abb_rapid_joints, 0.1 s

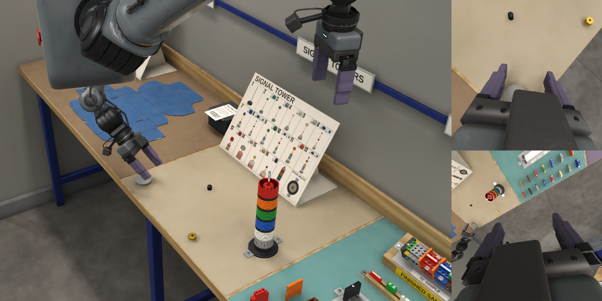R joints -34 136 45 112 -75 34 147, 446 -295 644, 0 0 -100, 0 -100 0, 94. L joints 18 55 -124 83 50 -6 56, 169 304 76, 55 -40 -73, -59 -80 0, 72. Torso joints 735. Base. Camera -47 -1212 1160, 24 80 -55, 96 -28 3
T_ROB_R: MoveAbsJ [-33.8,136.5,44.6,111.8,-74.7,34.2,147.1], vmax, fine, tool0;
T_ROB_R: g_MoveTo 94.0;
T_ROB_L: MoveAbsJ [17.9,54.5,-123.6,83.1,50.4,-5.6,56.0], vmax, fine, tool0;
T_ROB_L: g_MoveTo 72.3;
Set_torso [735.0];
Set_base [0.0,0.0,0.0];

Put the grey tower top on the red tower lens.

T_ROB_R: MoveAbsJ [-33.8,136.5,44.6,111.9,-74.7,34.1,147.1], vmax, fine, tool0;
T_ROB_L: MoveAbsJ [14.3,52.5,-123.1,75.1,52.7,-2.3,59.9], vmax, fine, tool0;
Set_base [0.1,0.1,0.0];
